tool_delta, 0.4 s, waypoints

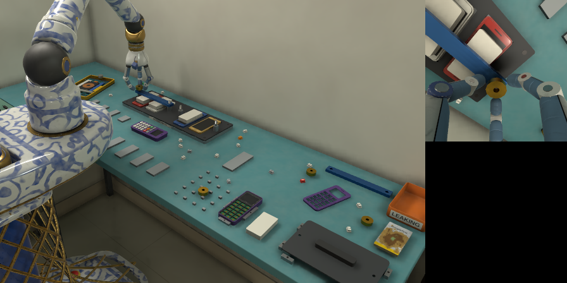R -278 650 1519, 0 100 -1, -89 1 45, 36, tips 0 -26 147, 23 13 147, -23 13 147. Base. Camera 1516, 1 51 86, 100 -2 0

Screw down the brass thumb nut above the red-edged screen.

R500500500500499391493t500504500i496498500m504498500 B500500500
